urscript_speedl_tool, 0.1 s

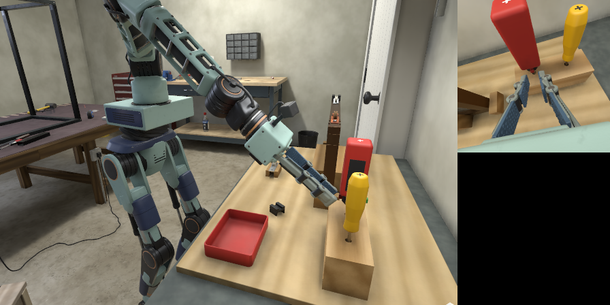R 186 270 487, 71 65 -28, -37 -1 -93, 24. Camera 398, -1 35 94, 100 3 0

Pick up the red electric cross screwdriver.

speedl(in_tool([0.002, -0.002, -0.004, 0.00, 0.00, 0.00]), a=5)
rq_move(150)
